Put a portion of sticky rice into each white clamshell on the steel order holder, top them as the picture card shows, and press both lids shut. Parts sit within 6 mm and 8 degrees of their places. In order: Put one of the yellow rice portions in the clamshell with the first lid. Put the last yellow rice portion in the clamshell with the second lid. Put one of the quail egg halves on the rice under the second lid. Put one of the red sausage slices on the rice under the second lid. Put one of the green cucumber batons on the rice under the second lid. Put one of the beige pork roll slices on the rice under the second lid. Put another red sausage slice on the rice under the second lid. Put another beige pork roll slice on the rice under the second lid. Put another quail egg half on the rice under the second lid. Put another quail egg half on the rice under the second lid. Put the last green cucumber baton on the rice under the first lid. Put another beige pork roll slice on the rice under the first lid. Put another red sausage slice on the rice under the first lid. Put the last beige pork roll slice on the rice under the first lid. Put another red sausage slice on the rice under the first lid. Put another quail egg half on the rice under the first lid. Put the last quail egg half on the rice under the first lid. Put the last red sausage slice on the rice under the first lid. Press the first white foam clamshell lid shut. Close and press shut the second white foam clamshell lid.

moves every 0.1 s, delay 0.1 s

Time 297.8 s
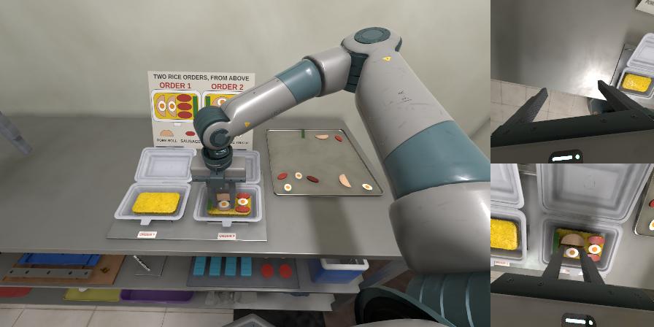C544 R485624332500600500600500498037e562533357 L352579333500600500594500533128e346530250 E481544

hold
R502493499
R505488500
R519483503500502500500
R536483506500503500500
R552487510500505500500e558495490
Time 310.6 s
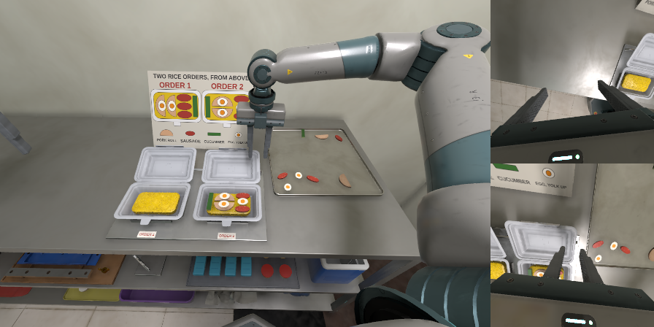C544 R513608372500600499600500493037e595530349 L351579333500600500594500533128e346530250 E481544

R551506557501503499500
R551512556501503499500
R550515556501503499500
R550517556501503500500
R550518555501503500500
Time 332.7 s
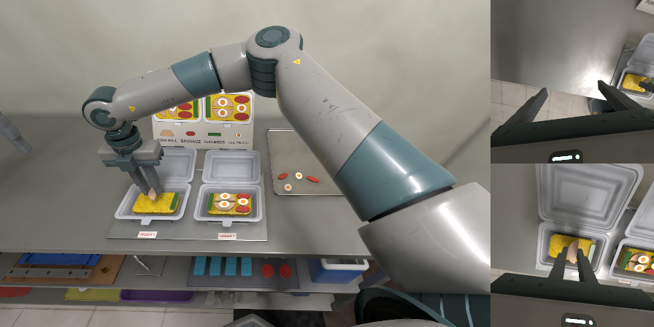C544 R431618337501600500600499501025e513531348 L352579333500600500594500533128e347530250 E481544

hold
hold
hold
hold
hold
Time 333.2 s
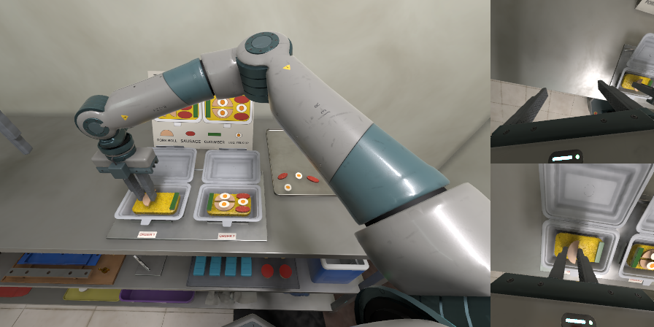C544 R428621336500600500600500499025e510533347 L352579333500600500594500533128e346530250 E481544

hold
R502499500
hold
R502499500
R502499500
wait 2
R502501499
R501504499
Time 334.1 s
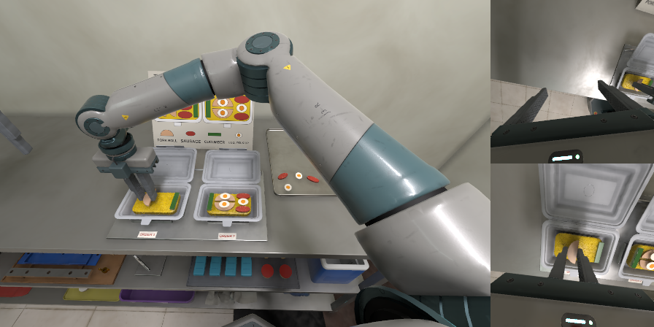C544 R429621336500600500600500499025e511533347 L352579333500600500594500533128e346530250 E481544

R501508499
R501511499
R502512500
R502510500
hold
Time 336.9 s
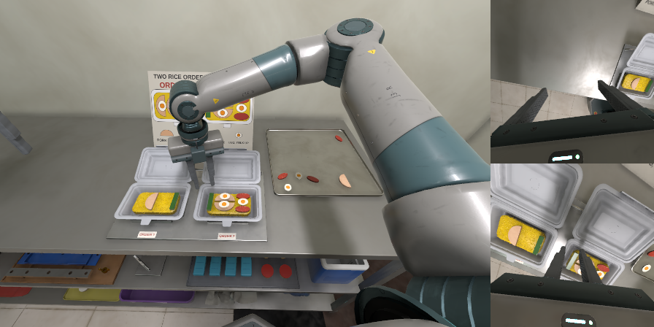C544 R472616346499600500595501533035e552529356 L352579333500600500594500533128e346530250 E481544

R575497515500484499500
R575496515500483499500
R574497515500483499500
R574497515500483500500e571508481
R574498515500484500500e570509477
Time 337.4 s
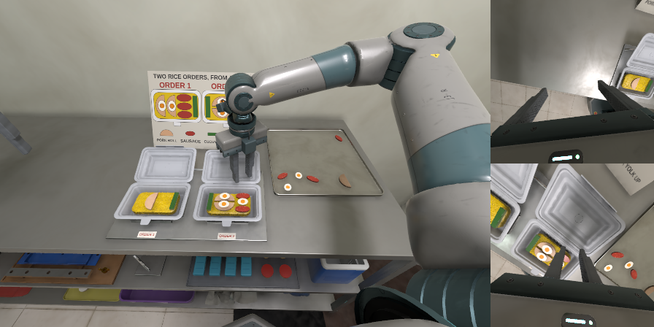C544 R504615353500600500583500555035e588531352 L351579333500600500594500533128e346530250 E481544

R574500515500484500500e570510473
R574503514500484499500
R573507514500483499500
R572511515500483499500
R572515515500483499500
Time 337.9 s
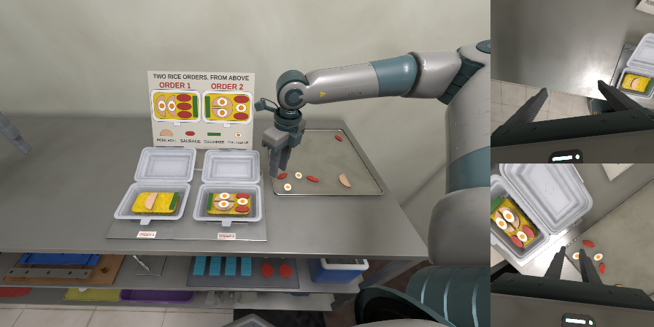C544 R529616359499600500571500571035e610535343 L351579333500600500594500533128e346530250 E481544

R572517514500484499500e551520464
R571518514500484499500e547518463
R566519513500485500500
R548518509500489500500
R527517505
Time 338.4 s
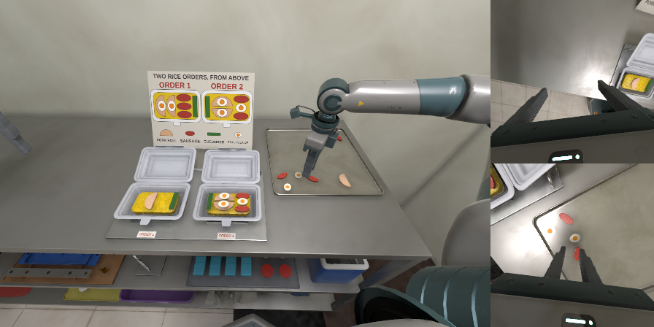C544 R556623365499600500554501584035e631543329 L351579333500600500594500533128e346530250 E481544

R511511501501497499500
R503506500
hold
hold
R500499499500500500500
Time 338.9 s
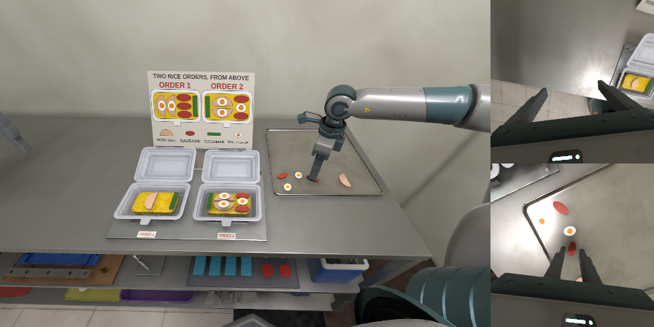C544 R561627366500600500550500587035e635546325 L351579334500600500594500533128e346530251 E481544

hold
R500500499500500500495
R500502499
R500505499500499500500
R501509499
R501513499500498500500
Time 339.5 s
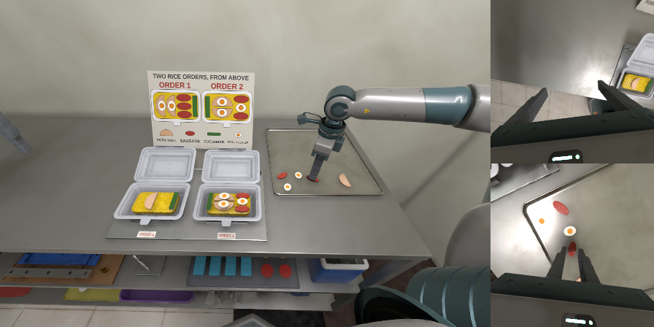C544 R561628366500600500550500587030e634546325 L351579334500600500594500533128e346530251 E481544

R501513499
R500511499
hold
hold
hold
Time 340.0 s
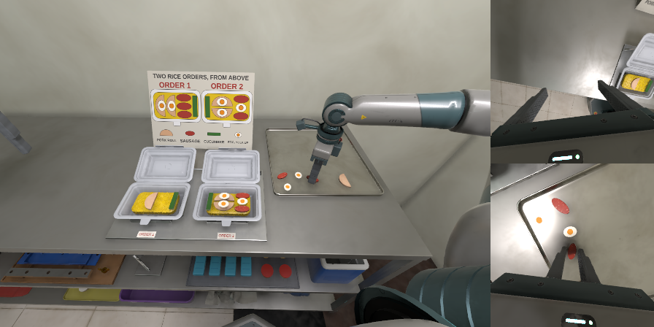C544 R561632366500600500548500587030e634548326 L351579334500600500594500533128e346530250 E481544

R500500499
hold
hold
hold
hold
R499499499
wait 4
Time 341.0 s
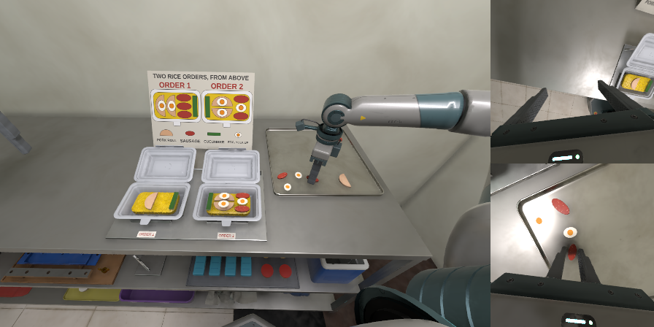C544 R561633366500600500548500587030e634548326 L351579334500600500594500533128e346530250 E481544

R500499499500500500497
R500499499500500500496
hold
R500499499500500500497
hold
R501499499500500500497
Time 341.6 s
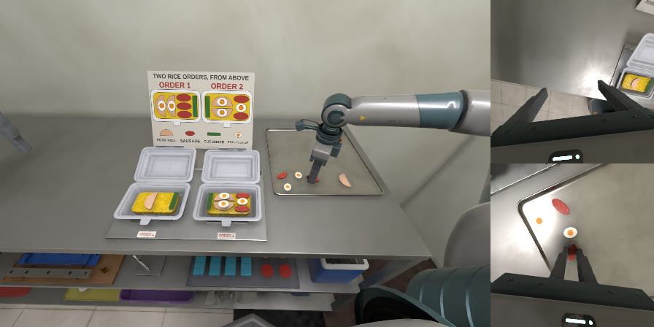C544 R560633366500600500548500587023e634548326 L351579334500600500594500533128e346530250 E481544

hold
hold
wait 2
R500493499
R497485498
R484476494500498500500
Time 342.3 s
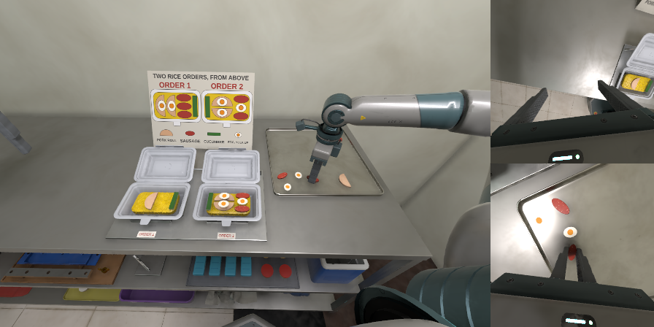C544 R561632366500600500548500587020e634548326 L351579334500600500594500533128e346530250 E481544

R468470490500496500500e481482517
R451469486500494500500
R440472482500492500500
R433475480500492500500
R431479479500491500500e445478538
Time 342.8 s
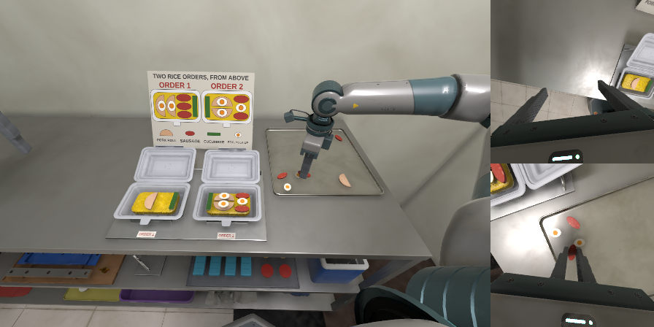C544 R548622362500600500544500590020e627542332 L351578334500600500594500533128e346530251 E481544

R429482478500491500500e441478537
R428485478500491501500e435480535
R428490478500491501500e431485533
R427494478500491501500e429488530
R427498477499491501500e426491527
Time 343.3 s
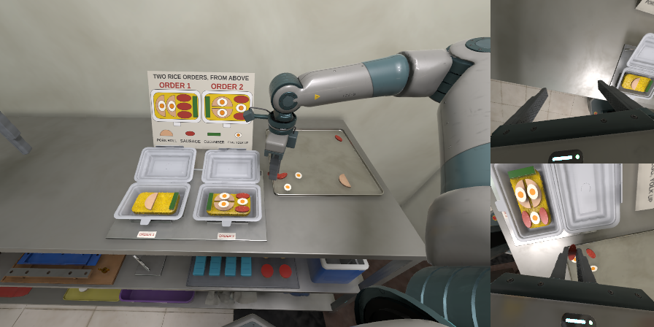C544 R520616354500600500533499595020e604534346 L351579333500600500594500533128e346530250 E481544

R427500477500492501500
R427501477500492501500
R427502477500492501500
R427502478500491501500
R427502478500491501500e422502507
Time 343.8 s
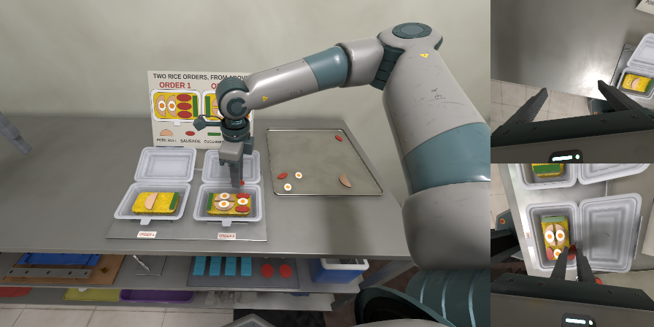C544 R492616346500600500522500598020e574531355 L352579333500600500594500533128e346530250 E481544

R427501478500491501500e422501502
R427501478500491501500e423503498
R427501478500491501500e424505494
R428502478500491501500e425507490
R431503479500492501500
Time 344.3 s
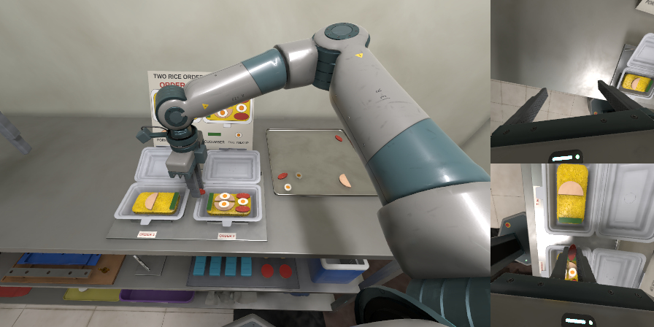C544 R463617338501600500509500600020e543531356 L352579333500600500594500533128e346530250 E481544

R437505480500492501500
R453508485
R469510490
R485508495
R494504498501499501500
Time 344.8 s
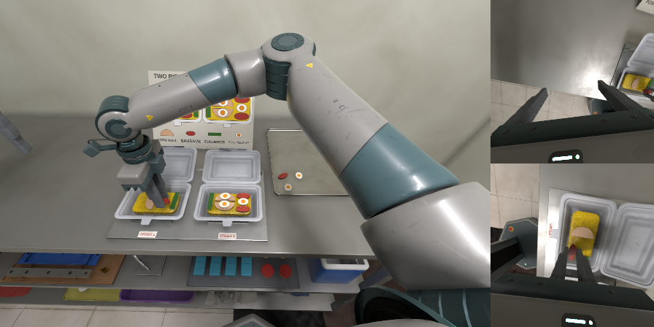C544 R440619331501600499500501600020e521534352 L352579333500600500594500533128e347530250 E481544

hold
hold
R501499499
hold
hold
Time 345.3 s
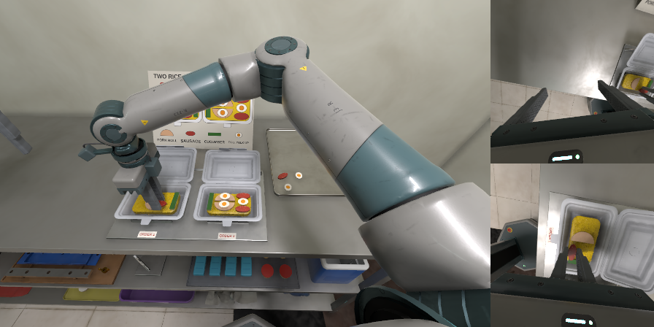C544 R438621330500600500499500600020e519535351 L352579333500600500594500533128e346530250 E481544

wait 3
R502499500
hold
hold
R502501500
R502504499
R502508499
R502512499
R501512500
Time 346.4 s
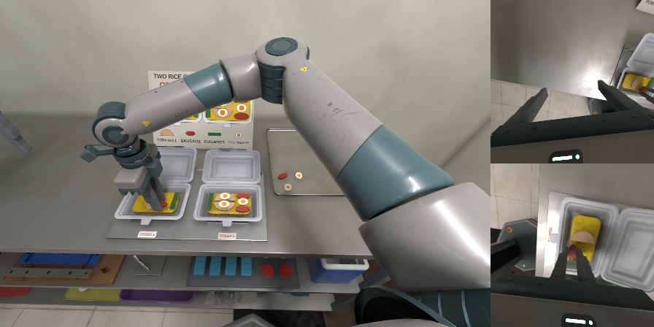C544 R439622330500600500500500600020e519537351 L352579333500600500594500533128e346530250 E481544

R501510500
hold
R501502499
hold
hold
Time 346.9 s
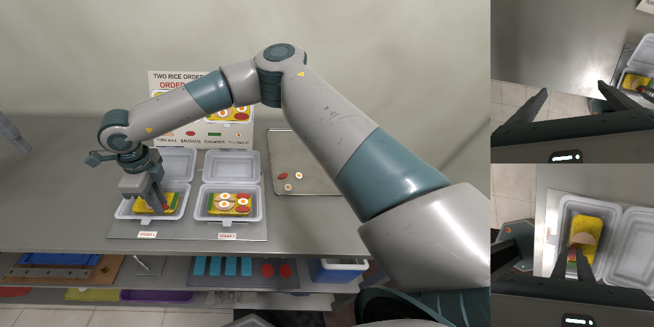C544 R439626330500600500500500600020e519538351 L352579333500600500594500533128e346530250 E481544

R501499499500500500507
hold
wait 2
R501498499
R502492499
R504486500
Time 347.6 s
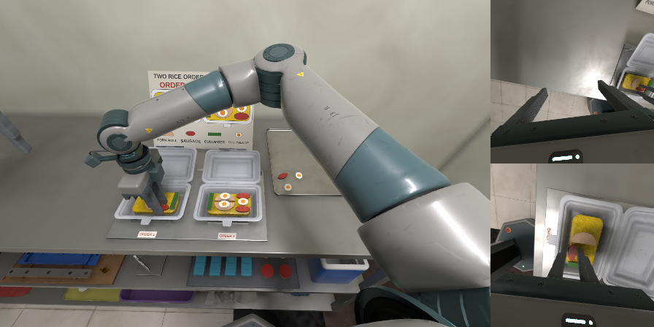C544 R439625330500600500499500600027e519538351 L352579333500600500594500533128e346530250 E481544

R519480504500495500500
R536478507500490500500
R555482511500484500500
R566488514500481500500e564492514
R573493515500478500500e571496513
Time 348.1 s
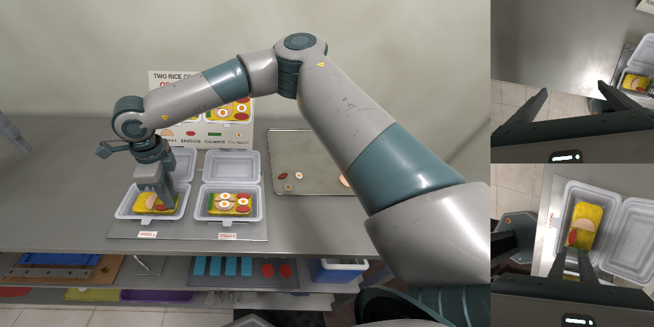C544 R450619333500600500488500599027e528534354 L352579333500600500594500533128e347530250 E481544

R575496515499477500500e575499510
R576497515499477499500
R576498515500477499500
R576498515500477499500
R576498515500477499500
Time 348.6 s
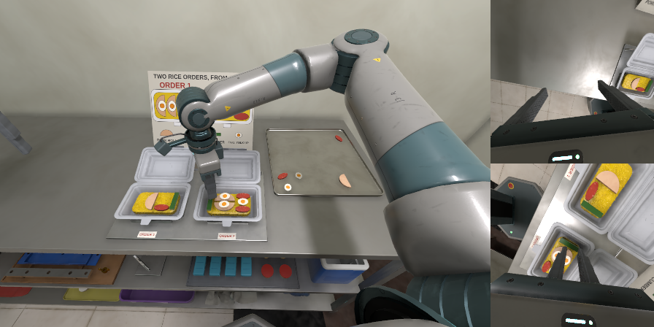C544 R478617339499600500459499591027e557533358 L352579333500600500594500533128e346530250 E481544

R576498515500477499500e579507489
R577498515500477499500e578505483
R576498515500477499500e578507479
R576499515500477499500e578508474
R576500515500477500500e576512469
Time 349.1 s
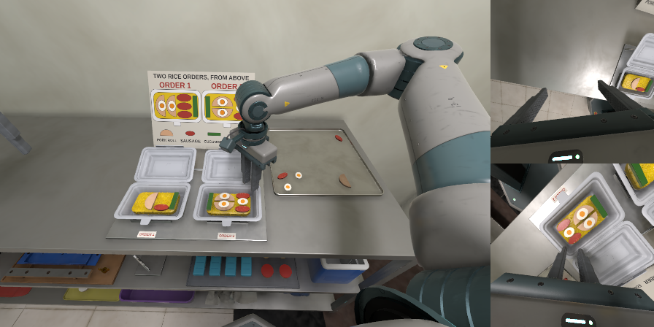C544 R507617346499600500432499574027e588536353 L351579333500600500594500533128e346530250 E481544

R576502515500477499500e572513466
R576504515500477499500e569515462
R575505515500477499500e565515459
R575507515500477499500
R575507515500476499500
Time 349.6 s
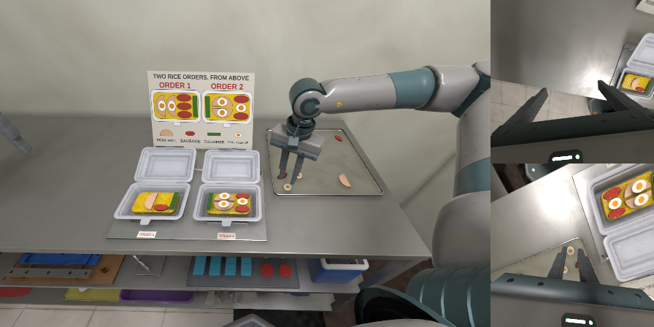C544 R539618353499600500412499547027e623542336 L351579333500600500594500533128e346530250 E481544

R575508515500476499500
R575509515500477499500
R575509515500477499500
R575509515500477499500
R575509515500477499500
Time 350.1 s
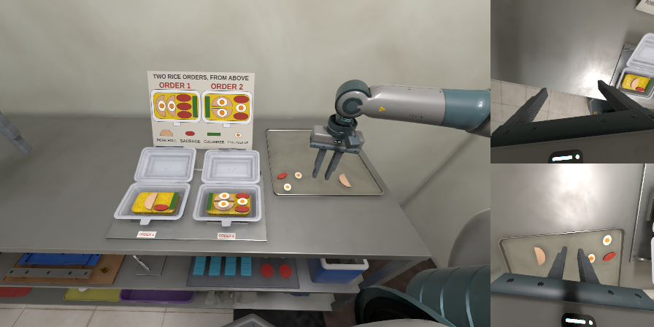C544 R566622359499600500402499520027e639548320 L351579334500600500594500533128e346530250 E481544

R571510514501478500500
R552512510501484500500
R530512505
R512509501
R504505500
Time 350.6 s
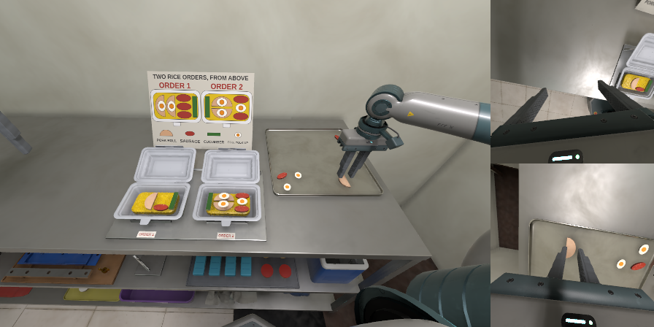C544 R587627364499600500400499497027e649554305 L351579334500600500594500533128e345530251 E481544

R501502499500499499500
R500500499
hold
hold
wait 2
R498499499
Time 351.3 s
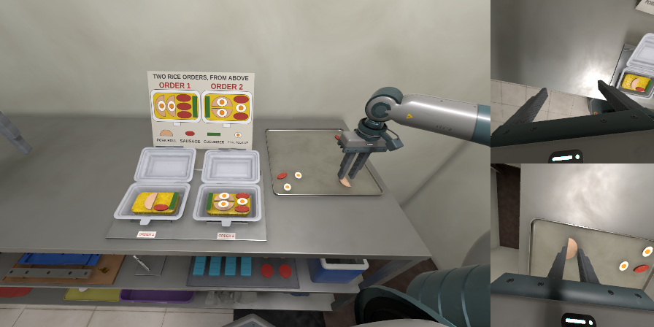C544 R588627364500600500400500496027e649554306 L351579334500600500594500533128e346530251 E481544

hold
hold
hold
hold
R500501499500500500508
R500504499
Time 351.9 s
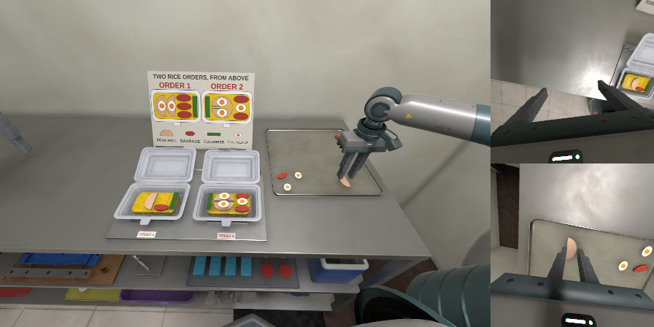C544 R587627364500600500400500496027e649554306 L351579334500600500594500533128e346530251 E481544

R500509499
R500513499
R500513499
R500511500
hold
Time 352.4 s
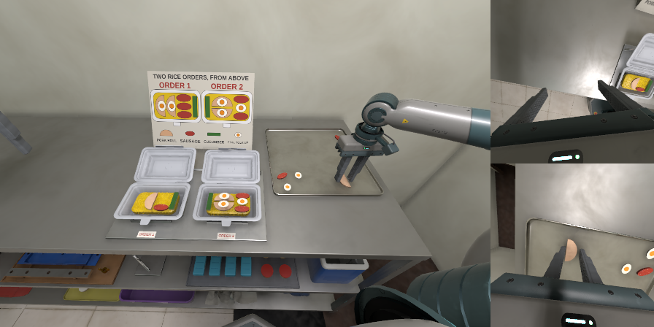C544 R587632364500600500400500496035e649555306 L351579334500600500594500533128e346530251 E481544

hold
hold
R500500499
hold
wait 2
R500499499500500500497
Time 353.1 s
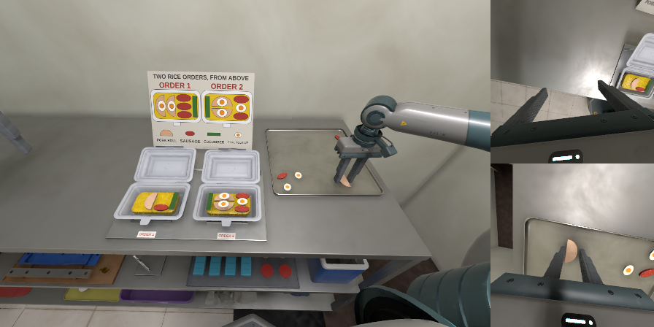C544 R587633364500600500400500496035e649555306 L351579334500600500594500533128e346530251 E481544

hold
hold
R500499499501500500497
hold
R500499499500500500497
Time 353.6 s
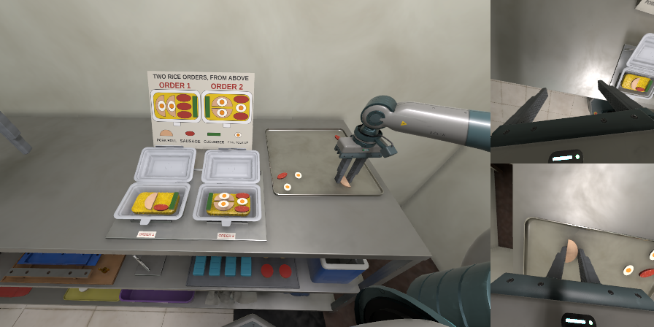C544 R587633364500600500400500496029e649555306 L351579334500600500594500533128e346530251 E481544

hold
hold
hold
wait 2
R500499499501500500497
R500499499501500500496
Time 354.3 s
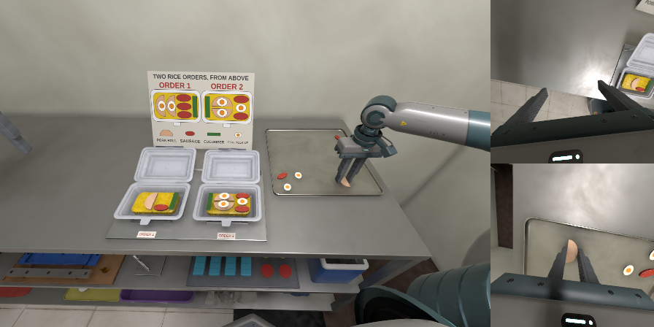C544 R587633364500600500400500496027e649555306 L351579334500600500594500533128e346530251 E481544

R500499499500500500509
R500499499500500500497
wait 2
R500499499500500500496
R500499499500500500509
hold
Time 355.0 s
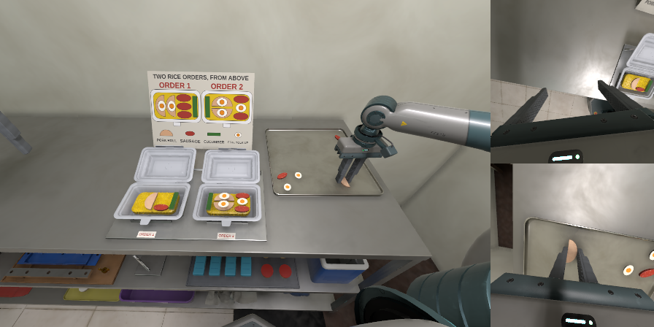C544 R587633364500600500400500496024e649555306 L351579334500600500594500533128e346530251 E481544

R500499499500500500497
R500499499500500500509
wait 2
R499492499
R496484498e498493503 Le501499502
R481476496
R464473493500501500500
R446475491
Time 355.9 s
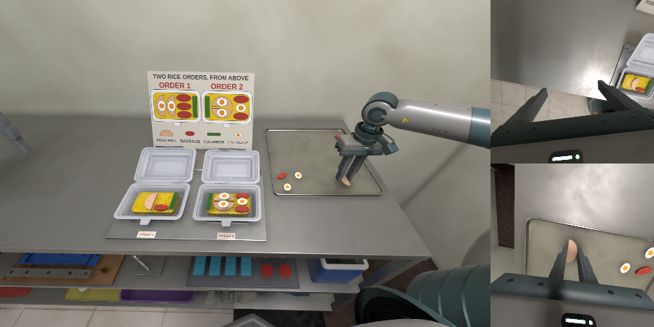C544 R586629364500600500400500496024e649554307 L351579334500600500594500533128e346530251 E481544

R434479489
R427483488
R425485486e456481551
R424486486500501501500e450478551
R424486486
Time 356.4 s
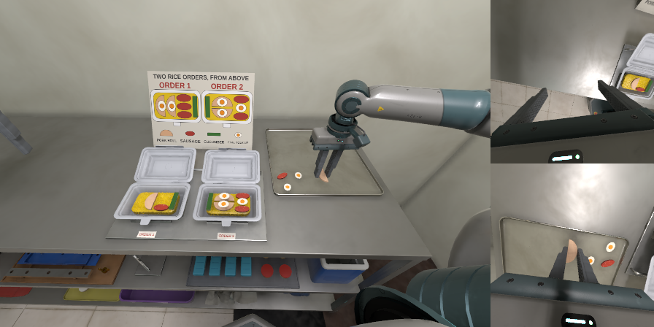C544 R558621360501600500400501497024e633546326 L351579334500600500594500533128e346530250 E481544

R423486486
R423487486
R423489486
R423492486500501500500e427485542
R423495486e425487538
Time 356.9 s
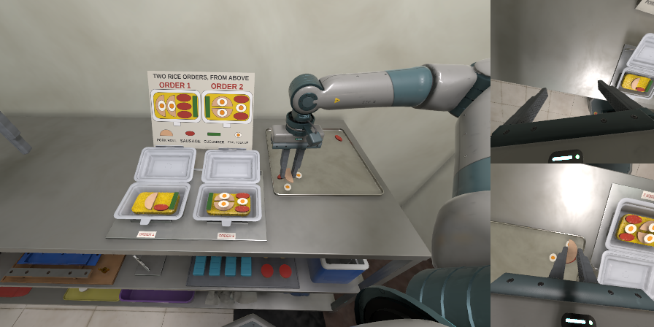C544 R531616355500600500400500498024e615540341 L351579334500600500594500533128e346530250 E481544

R423497486500501501500e422489533
R423499486e422493528
R423500486e421494523
R423501487
R423501487500501501500
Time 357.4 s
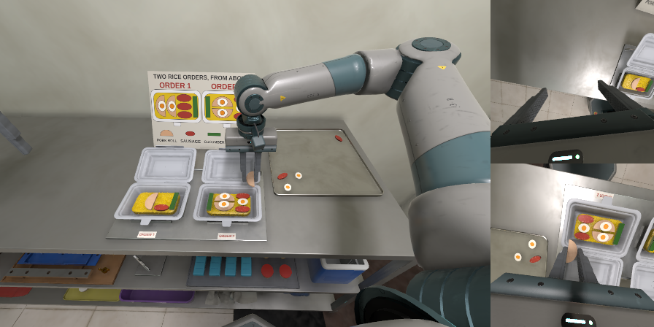C544 R501616350501600500400501499024e585536354 L351579333500600500594500533128e346530250 E481544

R423501487
R423501486
R423501486e420500500
R423501486e422502496
R424501487501501501500e422502491
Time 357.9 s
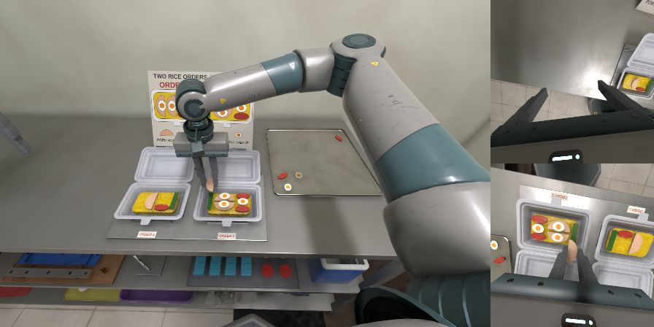C544 R471616345501600499400501500024e553535358 L352579333500600500594500533128e346530250 E481544

R424501487
R424501487
R424500487
R427502488
R432503489
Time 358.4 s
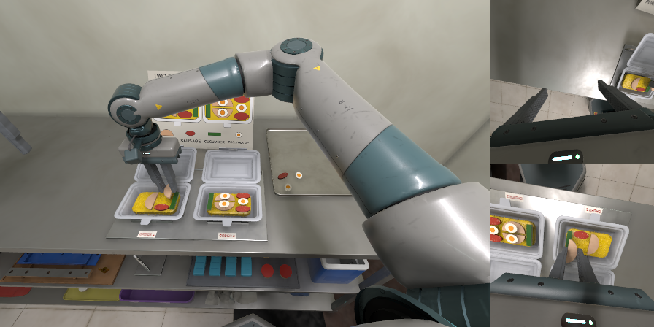C544 R440617340501600500400501501024e523537353 L352579333500600500594500533128e346530250 E481544

R449507491
R467509494
R484508497
R494505499500501501500
hold
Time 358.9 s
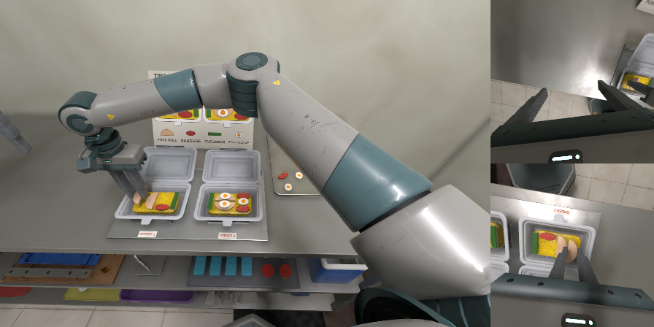C544 R421620337501600500400501501024e505541346 L352579333500600500594500533128e347530250 E481544

hold
hold
hold
hold
hold
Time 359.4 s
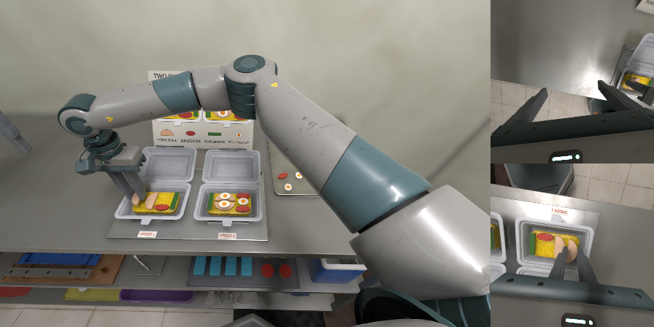C544 R420620337500600500400500502024e504541345 L352579333500600500594500533128e347530250 E481544

hold
R502498500
R503498500
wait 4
R501500499500500499500
R501501499500500497500
R502502499500500494500
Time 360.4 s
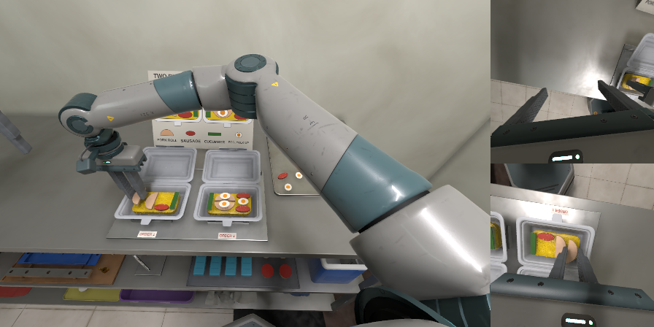C544 R421620337500600500400500502024e505541345 L352579333500600500594500533128e347530250 E481544

R502503499500500491500
R502506500500499490500
R502508499500499491500
R502508499501500494500
R502507499501500496500
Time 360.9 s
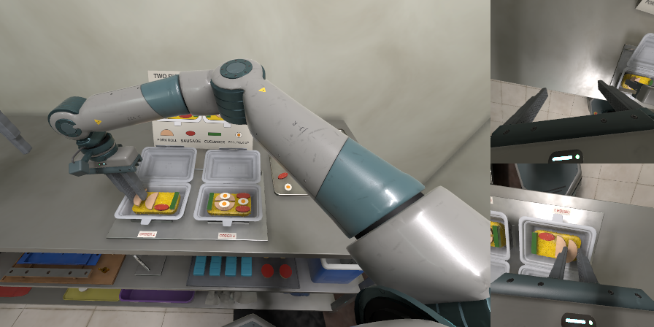C544 R421623337512599499401512501024e497543341 L352579333500600500594500533128e347530250 E481544

hold
R502502499
hold
hold
hold
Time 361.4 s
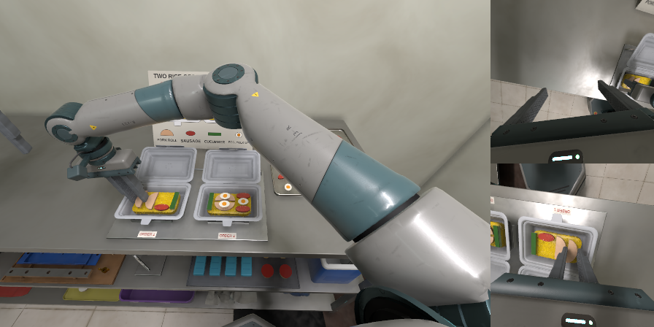C544 R421624337515599500401515501024e496544340 L352579333500600500594500533128e347530250 E481544

R501499499500500501510
hold
hold
hold
R501498500
R502492500
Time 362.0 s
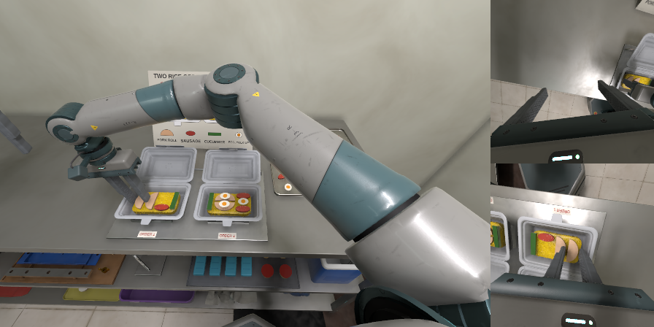C544 R421625337514599500401514501034e496544340 L352579333500600500594500533128e347530250 E481544

R505486500
R519481504500503500500
R536479508500507501500
R553482514500512502500e550481526
R564487517500515502500
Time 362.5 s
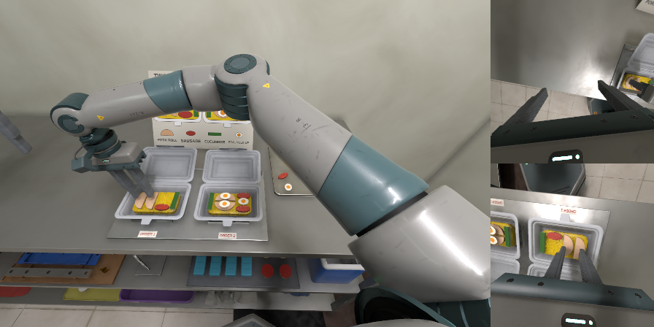C544 R427619339513599500401513505034e501541343 L352579333500600500594500533128e347530250 E481544

R570491518500516502500
R572493518500517502500
R573494518500517502500
R573495518500517502500
R573495519500517502500
